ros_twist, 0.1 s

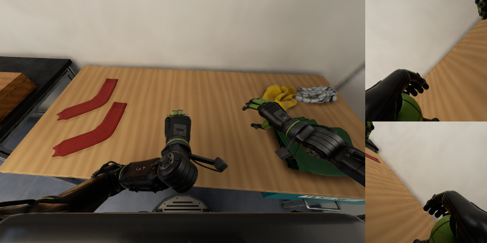R 429 -267 954, 53 23 -82, 70 43 57, 60, tips 15 10 124, 21 84 125, 4 84 125, -13 84 121, -28 87 109. L 357 9 970, 45 13 -88, -89 12 -44, 60, tips 15 -9 124, 21 -84 125, 4 -84 125, -13 -84 122, -27 -87 109. Base. Head 0 54. Camera 95 2 1388, 58 0 -81, 0 -100 0

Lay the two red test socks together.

right_twist: {linear: {x: 0.000, y: 0.000, z: 0.000}, angular: {x: 0.00, y: 0.00, z: 0.00}}
right_gripper: {position: 0.060}
right_thumb: {thumb_x: 0.000, thumb_y: 0.000, thumb_z: 0.000}
right_index: {index_x: 0.000, index_y: 0.000, index_z: 0.000}
right_middle: {middle_x: 0.000, middle_y: 0.000, middle_z: 0.000}
right_ring: {ring_x: 0.000, ring_y: 0.000, ring_z: 0.000}
right_little: {little_x: 0.000, little_y: 0.000, little_z: 0.000}
left_twist: {linear: {x: 0.000, y: 0.000, z: 0.000}, angular: {x: 0.00, y: 0.00, z: 0.00}}
left_gripper: {position: 0.060}
left_thumb: {thumb_x: 0.000, thumb_y: 0.000, thumb_z: 0.000}
left_index: {index_x: 0.000, index_y: 0.000, index_z: 0.000}
left_middle: {middle_x: 0.000, middle_y: 0.000, middle_z: 0.000}
left_ring: {ring_x: 0.000, ring_y: 0.000, ring_z: 0.000}
left_little: {little_x: 0.000, little_y: 0.000, little_z: 0.000}
cmd_vel: {linear: {x: 0.014, y: 0.130}, angular: {z: 0.17}}
head: {pan: 0.00, tilt: 0.00}
